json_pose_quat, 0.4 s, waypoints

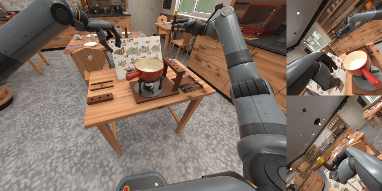R 756 -273 1182, 6 100 -7, 100 -6 0, 9, tips 16 32 123, 24 57 124, 6 57 125, -14 43 56. L 630 62 1125, 21 -26 -94, -61 72 -34, 26, tips 17 -25 123, 25 -68 125, 6 -68 124, -13 -40 67. Base. Camera 131 -11 1287, 70 -9 -71, -13 -99 0
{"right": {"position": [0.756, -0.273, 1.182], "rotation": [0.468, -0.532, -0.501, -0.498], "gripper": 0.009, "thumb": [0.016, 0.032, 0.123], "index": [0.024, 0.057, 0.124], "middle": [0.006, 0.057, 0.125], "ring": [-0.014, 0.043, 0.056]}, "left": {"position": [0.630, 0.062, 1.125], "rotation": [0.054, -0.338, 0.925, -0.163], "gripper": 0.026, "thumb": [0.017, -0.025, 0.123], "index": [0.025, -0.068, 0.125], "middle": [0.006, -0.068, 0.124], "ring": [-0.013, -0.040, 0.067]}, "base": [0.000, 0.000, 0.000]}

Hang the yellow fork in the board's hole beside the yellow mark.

{"right": {"position": [0.754, -0.272, 1.080], "rotation": [0.467, -0.532, -0.501, -0.498], "gripper": 0.000, "thumb": [0.017, 0.039, 0.121], "index": [0.025, 0.053, 0.123], "middle": [0.006, 0.053, 0.123], "ring": [-0.013, 0.043, 0.056]}, "left": {"position": [0.629, 0.062, 1.125], "rotation": [0.054, -0.339, 0.925, -0.162], "thumb": [0.017, -0.026, 0.123], "index": [0.026, -0.068, 0.125], "middle": [0.006, -0.068, 0.125]}}
